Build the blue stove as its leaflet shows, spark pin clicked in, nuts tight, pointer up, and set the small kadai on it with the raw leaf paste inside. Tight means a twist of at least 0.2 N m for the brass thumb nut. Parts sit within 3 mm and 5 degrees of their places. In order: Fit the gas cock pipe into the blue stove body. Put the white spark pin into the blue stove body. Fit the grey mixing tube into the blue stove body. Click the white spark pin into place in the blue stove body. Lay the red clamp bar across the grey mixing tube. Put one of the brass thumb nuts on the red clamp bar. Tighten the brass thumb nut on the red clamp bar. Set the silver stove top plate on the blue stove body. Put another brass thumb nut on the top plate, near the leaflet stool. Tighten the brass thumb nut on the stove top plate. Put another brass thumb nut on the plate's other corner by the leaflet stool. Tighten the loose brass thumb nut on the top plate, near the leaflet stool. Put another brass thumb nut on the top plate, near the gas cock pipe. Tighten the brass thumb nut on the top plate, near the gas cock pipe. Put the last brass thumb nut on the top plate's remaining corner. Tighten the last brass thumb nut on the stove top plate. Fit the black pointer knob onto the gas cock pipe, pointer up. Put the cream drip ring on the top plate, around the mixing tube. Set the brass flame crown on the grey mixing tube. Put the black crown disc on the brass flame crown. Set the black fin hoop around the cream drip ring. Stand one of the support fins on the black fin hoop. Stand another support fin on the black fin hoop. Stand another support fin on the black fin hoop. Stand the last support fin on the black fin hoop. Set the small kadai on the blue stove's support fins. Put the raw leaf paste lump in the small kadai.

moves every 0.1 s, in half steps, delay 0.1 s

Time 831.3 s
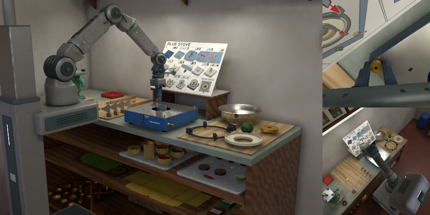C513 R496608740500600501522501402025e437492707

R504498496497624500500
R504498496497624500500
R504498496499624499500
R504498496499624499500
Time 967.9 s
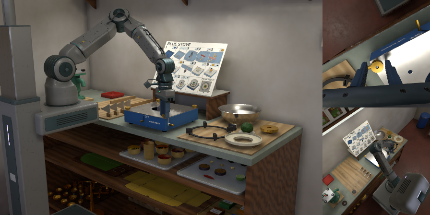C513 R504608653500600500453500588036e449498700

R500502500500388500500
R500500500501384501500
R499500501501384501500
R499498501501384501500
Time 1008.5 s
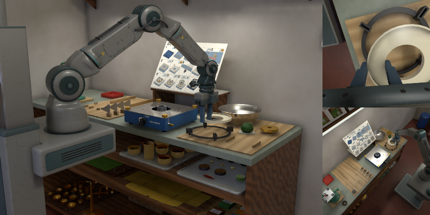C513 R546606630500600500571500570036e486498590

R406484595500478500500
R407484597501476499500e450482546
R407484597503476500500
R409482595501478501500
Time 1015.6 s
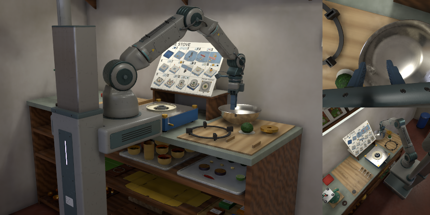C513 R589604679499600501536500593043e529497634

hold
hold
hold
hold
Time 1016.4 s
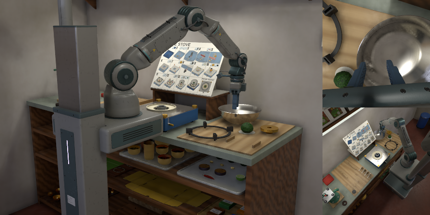C513 R593604676500600501536499593056e531497635

R587494409500506500524
R594494405500506500500
R596494403499506499500
R589506408
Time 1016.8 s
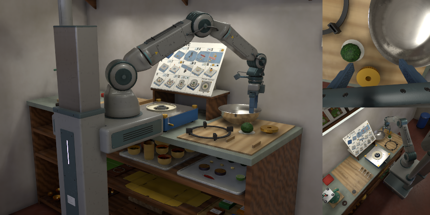C513 R611602657499600501540500592096e538503626

R579518418500504500500
R553538445
R526548475
R507536496499500499500
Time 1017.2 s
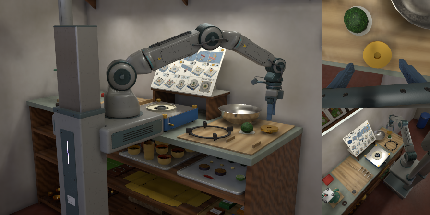C513 R625607642499600501542500591096e546516618

hold
hold
hold
R499500501
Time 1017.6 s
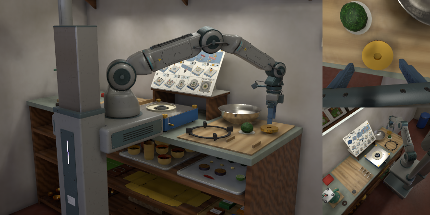C513 R625611642499600500542500591096e547519619

hold
R497512503
R493532507
R492546509
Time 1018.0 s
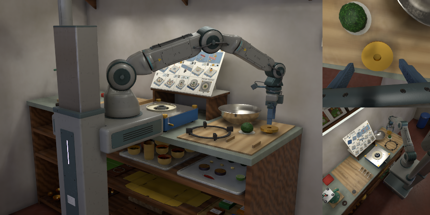C513 R625612643500600500542500591096e547519619

R494544506
R499536501
R500524500
R500512500
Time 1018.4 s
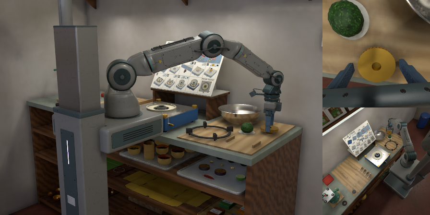C513 R624621644499600500542500591096e549523620

R500504500
R500502500
R500500500500500500460
R500500500500500500460
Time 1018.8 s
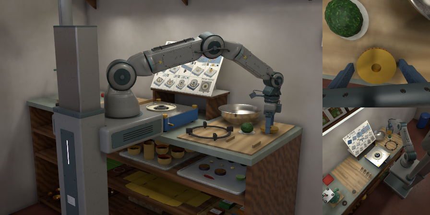C513 R624622644499600500542500591094e549524620

R500500500500500500460
R500500500500500500490
R500500500500500500490
R500500500500500500490
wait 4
R500466500
R496430502
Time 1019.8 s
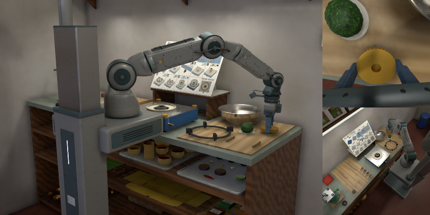C513 R624622644499600500542500591077e549524620

R478406512
R448412525
R416438541
R388466553500500500500e438404527
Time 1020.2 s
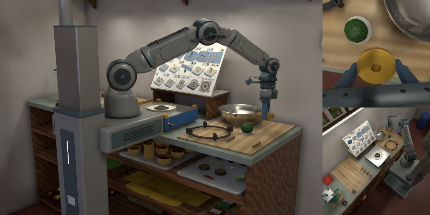C513 R617605647500600500542500591077e544511619

R375484558
R374486559
R374486556
R375486558501502501500
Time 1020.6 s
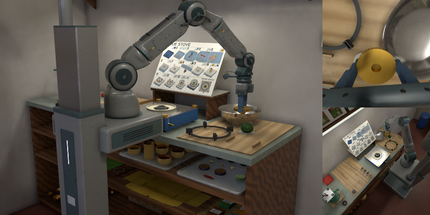C513 R592601659500600500542500591077e531492625

R375486558
R375486558
R375486558
R375486558
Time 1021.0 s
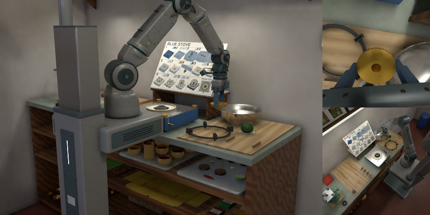C513 R566599672500600501543499590077e517481630

R377486556
R378486558
R378486558
R377486559500502500500
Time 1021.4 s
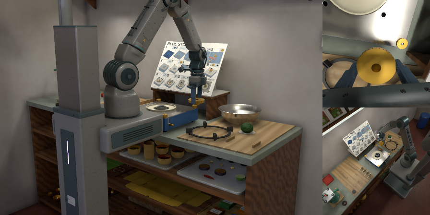C513 R540596684500600501543499590077e504474635

R375486558
R375486558e437486528
R378486558e438488527
R384488555
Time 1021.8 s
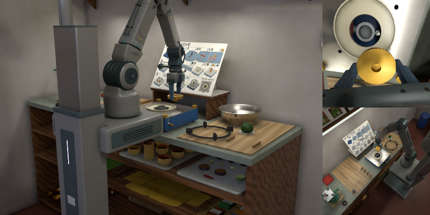C513 R514594696500600501544499590077e491470641

R408500542
R440510528
R472510515
hold
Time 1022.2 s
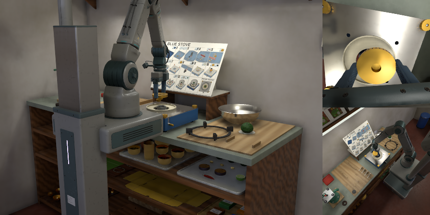C513 R497594704500600501544499590077e483470646

hold
R501498499
hold
hold
R508506480
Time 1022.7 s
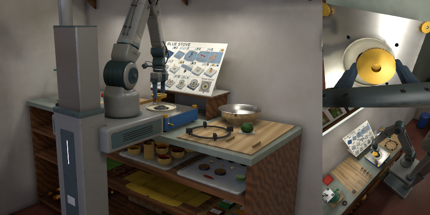C513 R497595704500600501544499590077e483470646

R515516464500498500500
R516522463
R511524474500498500500
R505524486
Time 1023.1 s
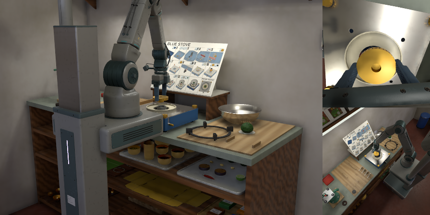C513 R499598699500600502543499590077e484470645

R503518494
R500510500
R499506501
R500506500
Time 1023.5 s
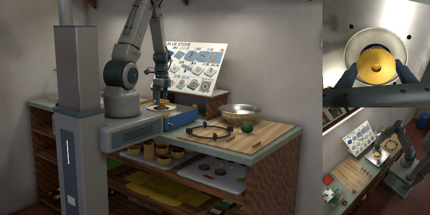C513 R500602697500600501542499591077e486472647

R501506499
R500508500
R499510499
R500510500
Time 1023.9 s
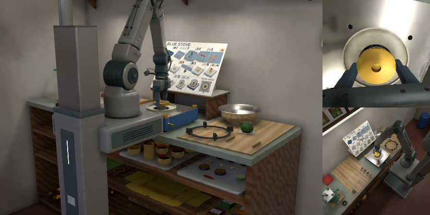C513 R500603697500600501542499591077e486473648

R500508500
R500504500
hold
hold
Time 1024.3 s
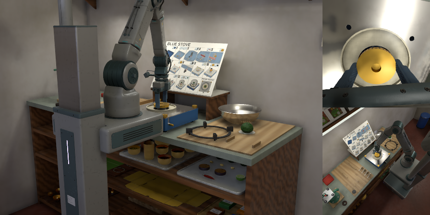C513 R500606698500600501542499591077e487474650

R500500500500500500515
hold
hold
hold
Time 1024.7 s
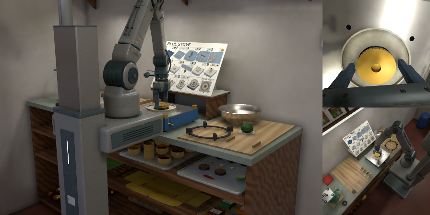C513 R500606698500600501542499591092e487474650

R501496499
R500468500
R492444503501502501500
R457452525503510503500
R418482551503520503472
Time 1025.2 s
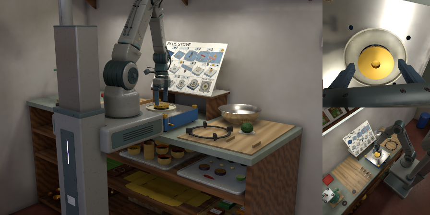C513 R499600698500600502543499590092e485471646

R393504569503526503500
R386510570503528503500
R385512568504530504500
R387512569506530503500
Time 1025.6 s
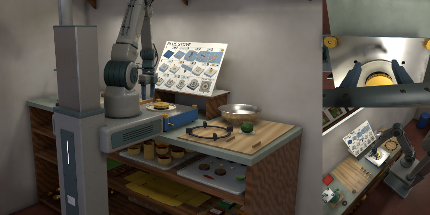C513 R479598710498600504557498582064e476472652

R386512570506528503500
R386512570504528504500e427528544
R386512570504528504500e426532543
R386512570506530503500
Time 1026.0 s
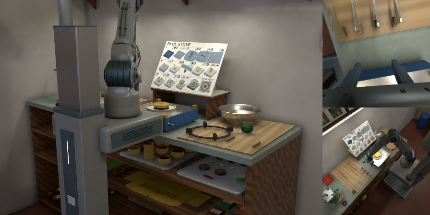C513 R456601724497600508573497568064e462477661

R387512569506530503500
R387512569506528503500
R387512572506528503500
R387512572506528506500
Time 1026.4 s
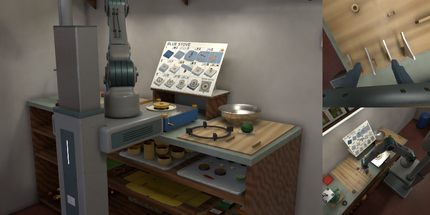C513 R432603739497599512586497551064e447485669

R386512570506528506500
R388512570506528503500
R387512569506528503500
R386512570506530503500
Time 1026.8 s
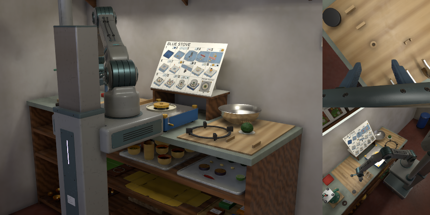C513 R408606754497599516595498532064e431498675

R387512572506530503500
R393514569506526503500
R420522551504520504500
R451526534504514504500
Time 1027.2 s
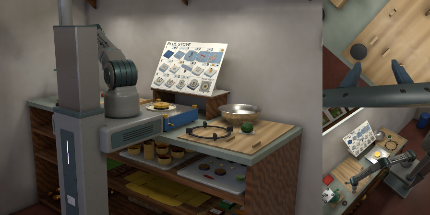C513 R384608768499598519599499512064e417519681

R479518516
hold
hold
R501498501
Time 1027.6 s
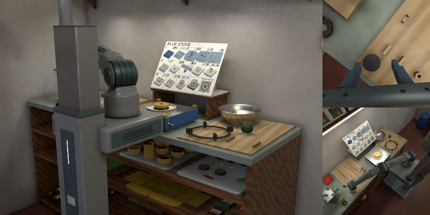C513 R377612772499598521600500506064e414530683

hold
hold
hold
hold
hold
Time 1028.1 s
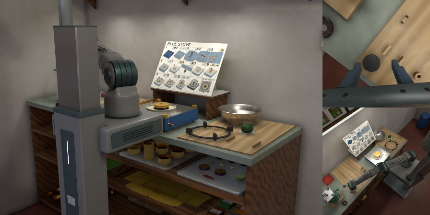C513 R377612772498598521600500506064e414530683

R501498499
hold
R500498500
hold
hold
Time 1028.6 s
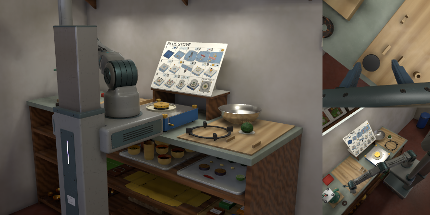C513 R378612772498598521600501506064e414530683

R487520493
R476540488
R479550491
R491540497
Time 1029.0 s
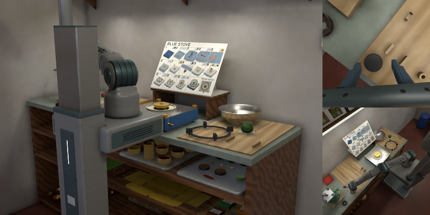C513 R375616771498598521600500506064e412533683

R500528500
R500518500
R500508500
hold
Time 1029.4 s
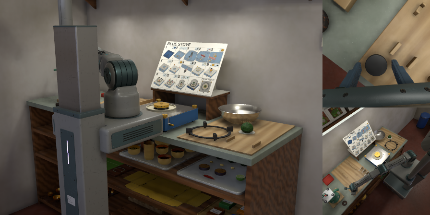C513 R374622771498598521600500506064e412538683

hold
R500498500500500500460
R500498500500500500460
R500500500500500500460
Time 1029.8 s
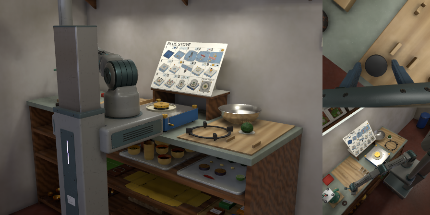C513 R374623771498598521600500506051e412538683

R500500500500500500490
R500500500500500500490
R501500499500500500490
hold
hold
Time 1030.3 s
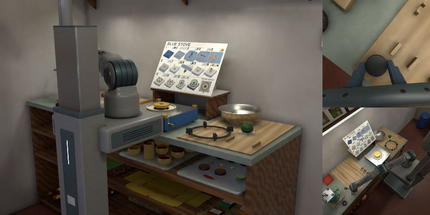C513 R374623771498598521600500506046e412538683

hold
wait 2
R500468500
R506438497
R532434481
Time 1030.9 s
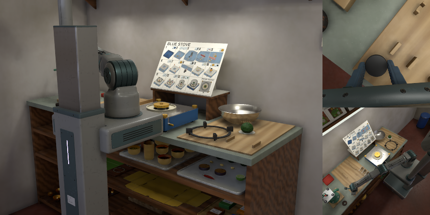C513 R374621771498598521600500506046e412536683

R564458459
R588470446
R602474437e537386464
R612478433
